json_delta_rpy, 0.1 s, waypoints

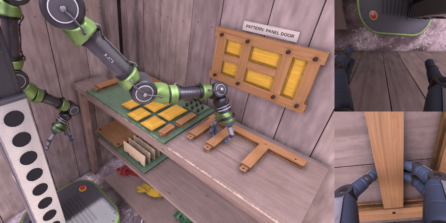R 589 -545 868, 0 3 -100, -1 100 3, 37, tips 0 -27 145, 12 27 146, -12 27 146. L 109 220 619, -17 0 -98, -98 0 17, 126, tips 0 75 145, 12 -74 147, -12 -74 147. Base. Camera -247 -952 1574, 62 56 -54, 70 -72 5

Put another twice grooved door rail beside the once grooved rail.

{"right": {"position": {"x": 2.1, "y": -0.1, "z": -2.0}, "rotation": {"roll": 0.1, "pitch": -0.1, "yaw": 0.0}, "grip": 0.18, "thumb": {"thumb_x": 0.0, "thumb_y": 4.5, "thumb_z": -0.5}, "index": {"index_x": 0.0, "index_y": -4.5, "index_z": -1.0}, "middle": {"middle_x": 0.0, "middle_y": -4.0, "middle_z": -0.5}}, "left": {"position": {"x": 0.2, "y": 0.5, "z": -0.2}, "rotation": {"roll": -0.5, "pitch": -0.2, "yaw": 0.0}}, "base": {"forward": -0.1, "left": -0.5, "turn_left": 0.0}}
